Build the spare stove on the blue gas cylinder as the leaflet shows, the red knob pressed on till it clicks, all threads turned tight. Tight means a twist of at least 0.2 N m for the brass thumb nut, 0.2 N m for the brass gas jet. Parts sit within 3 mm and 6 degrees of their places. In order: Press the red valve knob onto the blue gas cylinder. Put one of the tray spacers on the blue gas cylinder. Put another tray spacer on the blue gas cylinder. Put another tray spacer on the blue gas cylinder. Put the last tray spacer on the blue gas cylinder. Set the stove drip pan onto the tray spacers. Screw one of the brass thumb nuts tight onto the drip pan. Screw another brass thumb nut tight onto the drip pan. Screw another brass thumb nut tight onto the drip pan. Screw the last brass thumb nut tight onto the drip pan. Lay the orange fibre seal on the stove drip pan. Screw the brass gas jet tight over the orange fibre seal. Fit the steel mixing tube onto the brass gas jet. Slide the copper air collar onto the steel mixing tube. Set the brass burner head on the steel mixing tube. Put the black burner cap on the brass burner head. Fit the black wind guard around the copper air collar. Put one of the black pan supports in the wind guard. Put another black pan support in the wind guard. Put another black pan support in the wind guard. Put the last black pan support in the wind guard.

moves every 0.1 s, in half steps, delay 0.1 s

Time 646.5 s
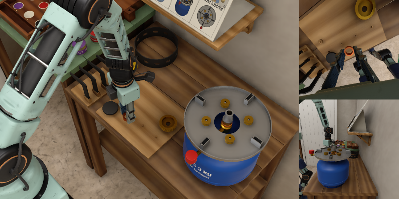C555 R478782431500600500550500413031e465631397

R555418466e517454414
R561420464
R565418462
R563418463
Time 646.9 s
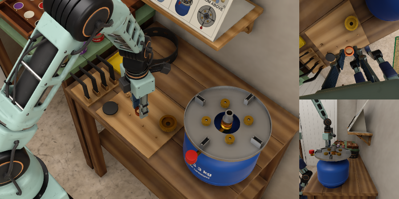C555 R489766425500600500550500413031e467623383

R563420463
R563420463
R563420463
R563422463498500501500
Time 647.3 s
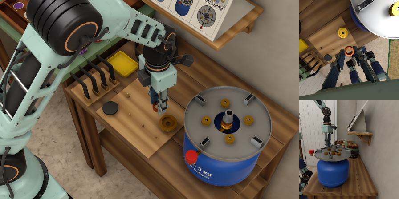C555 R503748417500600501550501413031e464616369

R566424464
R574426463
R578436464
R588444466
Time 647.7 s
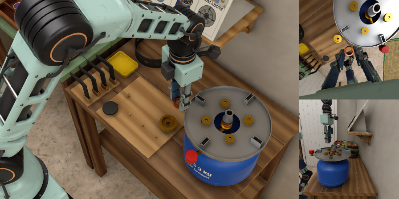C555 R518731409499600500550500413031e462613361

R593458469e539522483
R597474474
R597490478
R578510485
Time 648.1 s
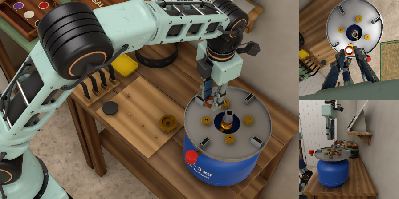C555 R539723402499600500550501413031e470618358

R557522491
R531528497
R509526501
R500514500
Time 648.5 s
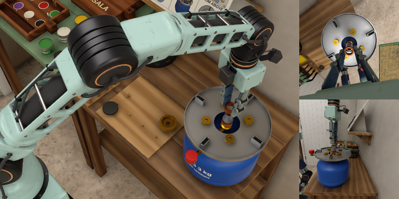C555 R549728400499600500550501413031e479625359

R500504500
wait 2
R500502500
R499506498
R499510498
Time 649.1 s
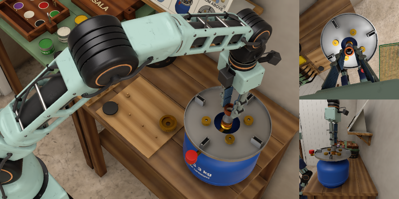C555 R549729400499600500550500413031e479625359

R500510500
R500510500
R500510500
R500512500
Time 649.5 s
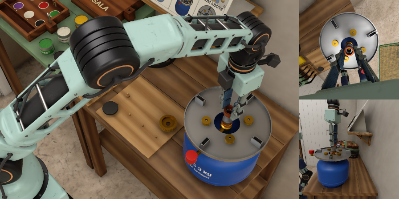C555 R549731400499600500550500413031e480626359

R500510500
R500510500
R500510500
R500510500
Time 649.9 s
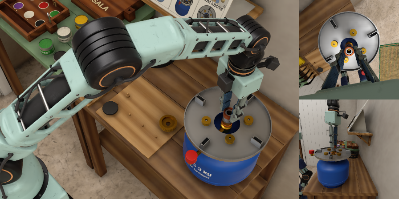C555 R549734400499600500550500413031e481627359

R500510500
R500510500
R500510500
R500510500
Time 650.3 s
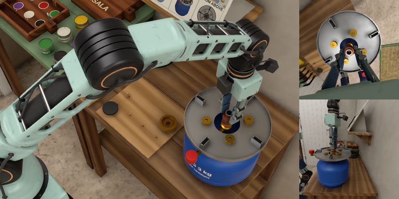C555 R549736400499600500550500413031e481627359

R498510501
R498508501
R500504500
hold
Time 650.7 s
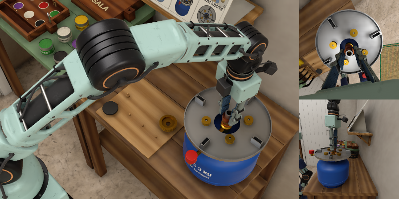C555 R549738400499600500550500413031e482628360

hold
R500502500500500500511
hold
hold
hold
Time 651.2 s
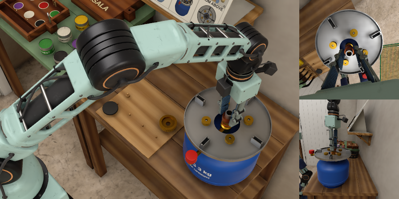C555 R549739400499600500550500413040e482628360

R500488500
R500468500
R495458504
R485458512
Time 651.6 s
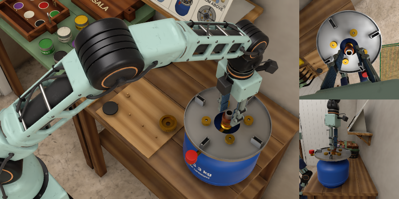C555 R549736400499600500550500413042e481627359

R467464526500498500500
R445474540
R428480553500498500528
R420486559e463474514
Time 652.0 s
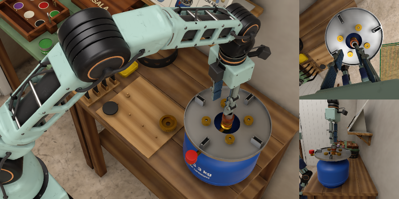C555 R542728405500600500551500414042e475622361

R418492559500498500500e467480515
R415496564501496502500
R417510562
R423530557501498502500
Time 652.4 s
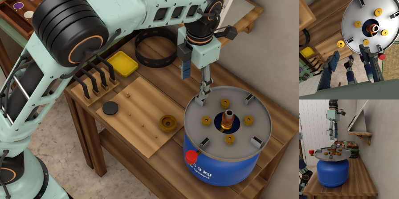C555 R524726419500600500552500415070e466617364

R435554548500496500500
R453578535
R472594521501498502500
R485602510501498502500
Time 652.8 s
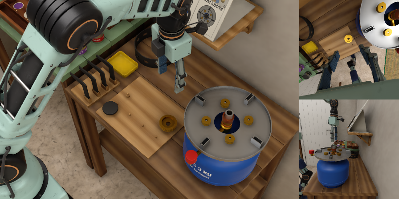C555 R510737429500600500554500416070e465618371

R496604501
R502606499502496499500
R507604495e546552525
R508600493
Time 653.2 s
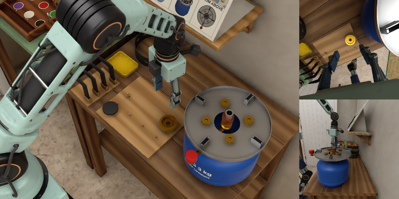C555 R508762430499600499556500417070e477630380

R508596493500498500500
R507578497
R506560498502498499500
R501540497
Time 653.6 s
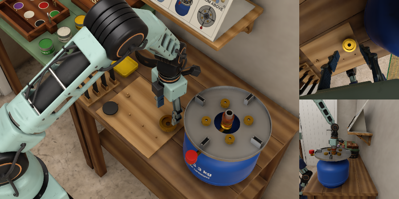C555 R509780429498600499557500418070e482639385

R499522498
R500508500
hold
hold
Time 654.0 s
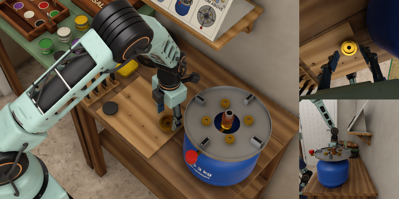C555 R509786429499600500557501418070e484643387

R500518500
R500534500
R501538502
R501526502
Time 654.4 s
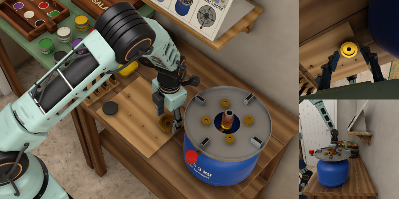C555 R510791429499600500557501418070e485645388

R500514500
R500504500499500498500
hold
R500500500500500500460
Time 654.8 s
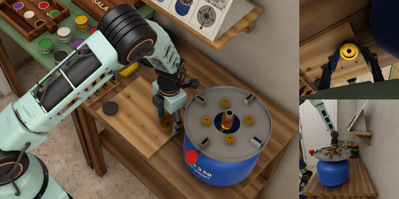C555 R510794429500600500557500418070e486648390

R501500497500500500460
R499500498500500500460
R500500500500500500460
R500500500500500500490
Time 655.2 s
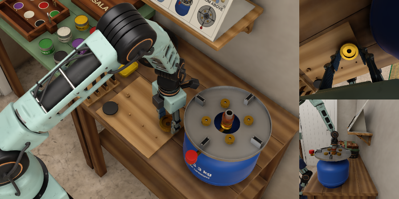C555 R510794429500600500557500418057e486648390

R500500500500500500490
R500500500500500500490
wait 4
R500478500
R500452500
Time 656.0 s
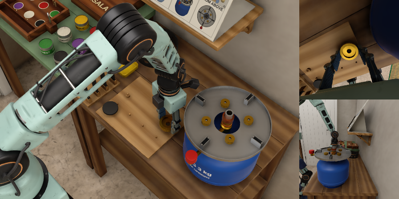C555 R510793429499600499557500418057e486648390

R500426500
R500412500
R501400502e475442458
R500394500
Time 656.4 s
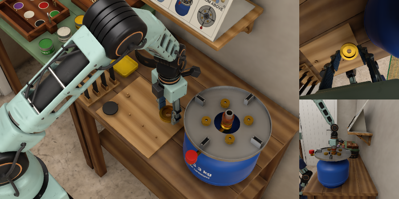C555 R510774429500600500557500418057e480635382

R500390500
R500390500
R505392496
R514394491
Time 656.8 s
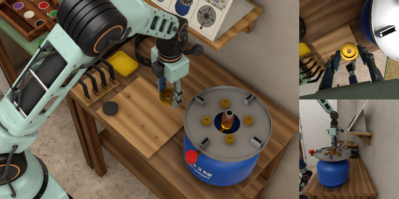C555 R510750429500600500557500418057e471623374

R527396481
R541404472
R556420461
R571436449e508498465
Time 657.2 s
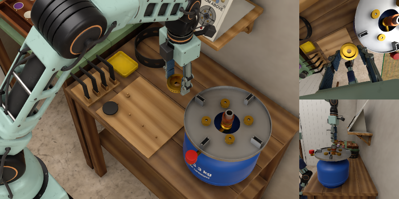C555 R517731424499600500557500418057e466617368

R580458441
R585476437
R585488437
R585496437
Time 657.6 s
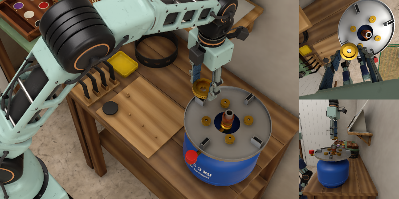C555 R537722409499600500557501418057e472620360

R570508448
R554516458
R532520477
R512522491
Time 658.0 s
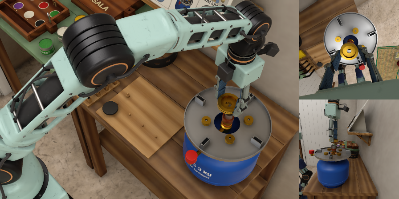C555 R548725401499600500557501418057e477624358

R502514499
hold
hold
hold
R498502501
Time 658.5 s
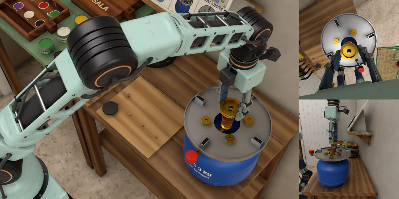C555 R549728400499600500557500418057e479625358

R498506501
R500508500
R500510500
R500510500
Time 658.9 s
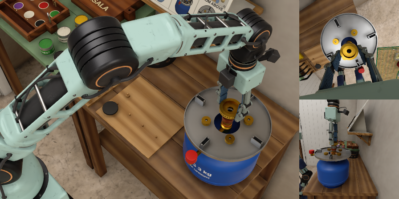C555 R549729400499600500557500418057e479625358

R500510500
R500508500
R498508501
R498506501
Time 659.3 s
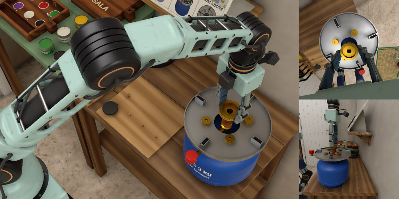C555 R549731400499600500557500418057e480626358

R500504500
hold
hold
R500502500500500500510
hold
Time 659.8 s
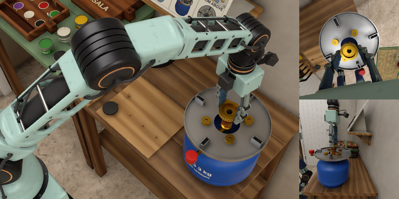C555 R549732400499600500557500418057e480626359

hold
hold
R500488500
R500468500
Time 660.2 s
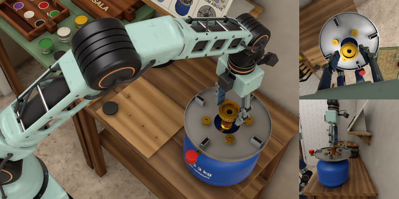C555 R549732400499600500557500418067e480626359

R488456502
R468460506500498500500
R446476514500494500500e462468491
R421498522500492500500e457466493
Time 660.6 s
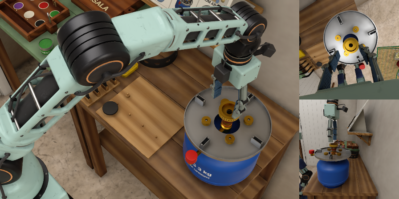C555 R544724401500600500558500419067e476622358

R404516528500492500500
R403526533500492500500
R405536538499490503500
R412542540499490503500
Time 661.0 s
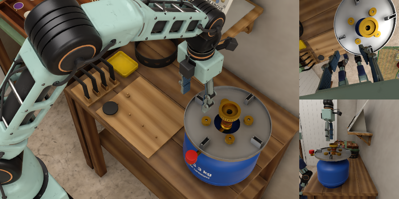C555 R524728408500600500563500423067e466615358

R417548540501492502500
R421554541501492502500
R423562545501490502500
R427564545500490500500
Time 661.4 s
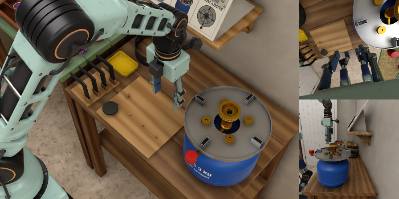C555 R506739417499600500569500427067e462614363

R429566544500490500500
R431566544501492502500
R432566545501492502500
R430566546502490499500
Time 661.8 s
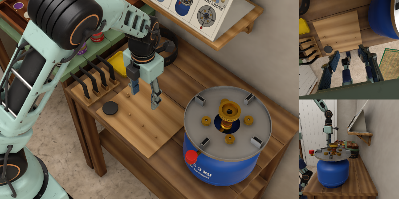C555 R490754427499600499573500432067e464617373

R430566546502490499500e506530560
R429568544502490499500
R432568545500490500500
R432564545500492500500
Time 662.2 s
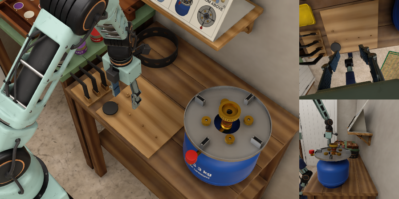C555 R473771438500600499579500438067e464626391

R437562541502492499500
R448556533502494499500
R465546522501496502500
R485534510
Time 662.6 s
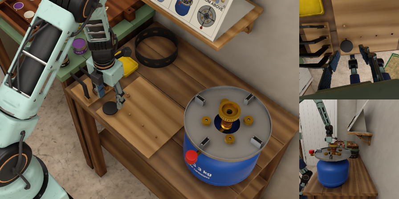C555 R462783445499600499581500442067e461635405

R495522504502498499500
R500508500
hold
hold
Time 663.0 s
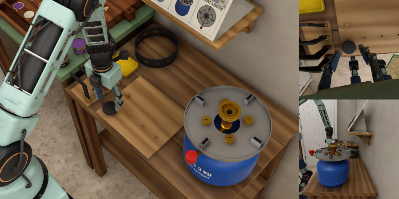C555 R461786446500600499582500443067e460636407

R500518500
R498538501
R498540501
R501528502
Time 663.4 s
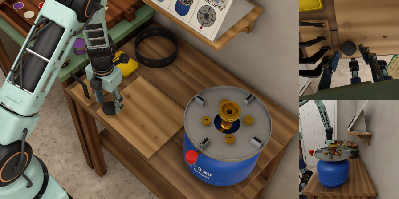C555 R461791446500600499582500443068e460639410

R500514500
R502506499
hold
R500500500500500500460
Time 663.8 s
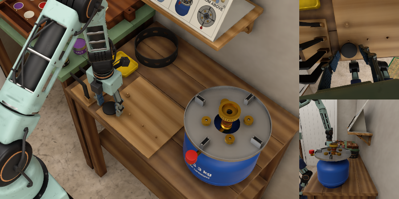C555 R461794446500600500582500443068e460642412

R500498500500500500460
R500498500500500500460
R500500500500500500460
R500502500500500500460
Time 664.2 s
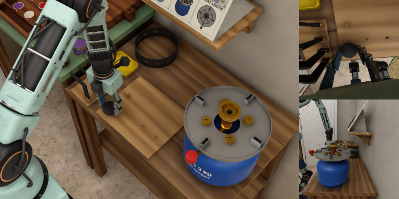C555 R461794446500600500582500443053e460642412

R500502500500500500490
R500502500500500500490
R500502500500500500490
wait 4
R500478500
R502454499
R514432492
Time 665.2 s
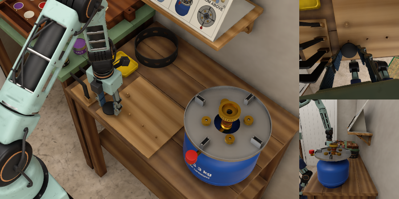C555 R461791446500600500582500443053e460639409

R530422484e524450433
R554420473e533454419
R569424463e530458416
R574430459
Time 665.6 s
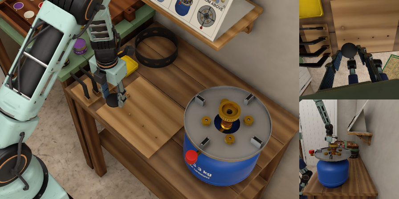C555 R468776442500600500582500443053e464630398

R577428460
R576428463
R574430463
R577428460
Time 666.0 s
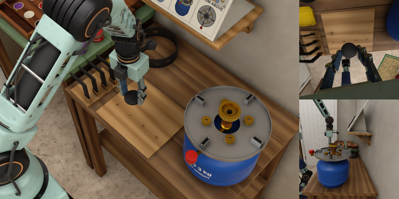C555 R484761434499600500582501443053e467622381

R575428461
R573428461
R575430461
R577430462
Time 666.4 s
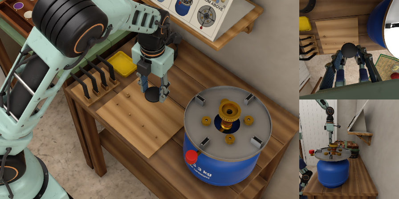C555 R502743424499600500582501443053e466616366

R579434459
R582438458e511502468
R584442457
R589450453
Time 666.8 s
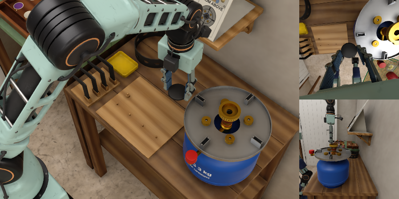C555 R520729415499600500582501443053e467616359

R589458453
R589470453
R584482457
R570496465
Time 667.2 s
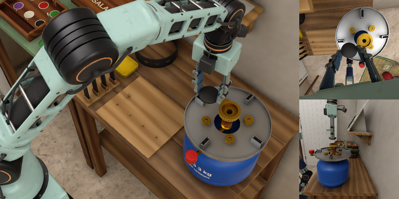C555 R537721406499600501582501443053e472620356

R552510474
R527520486
R509522495
R502514499
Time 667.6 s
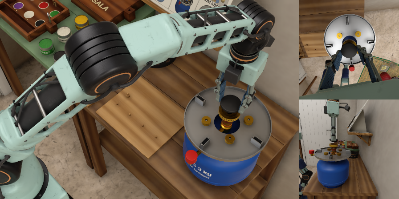C555 R549723400499600501582501443053e479625355

hold
hold
hold
R498502501
R498506501
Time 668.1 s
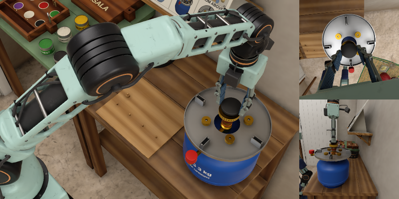C555 R549725400500600500582500443053e479625355

R500508500
R500508500
R500508500
R500506500
